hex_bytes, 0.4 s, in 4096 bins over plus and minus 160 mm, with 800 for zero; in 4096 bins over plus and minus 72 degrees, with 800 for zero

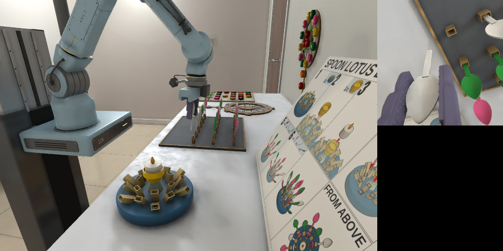R 11 188 666, -9 100 4, 42 0 91, 31. Camera 315, -1 33 94, 100 4 0

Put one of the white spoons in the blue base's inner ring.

7724C57AB779830C8092F
